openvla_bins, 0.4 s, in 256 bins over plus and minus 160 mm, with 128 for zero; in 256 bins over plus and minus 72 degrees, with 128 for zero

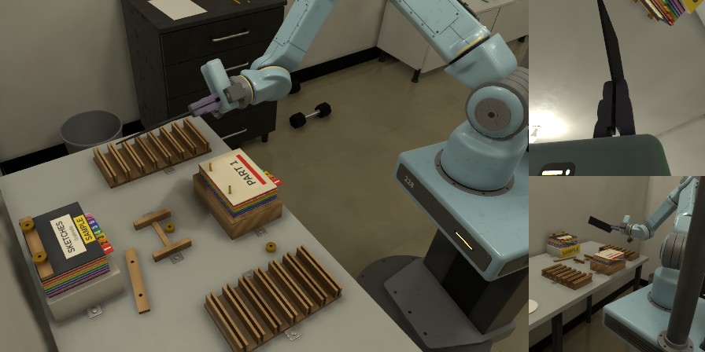R -135 -132 921, -77 43 -47, 40 90 16, 2. Base. Camera 1507, 5 -74 -67

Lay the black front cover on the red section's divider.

159 130 147 143 81 116 0 128 128 128
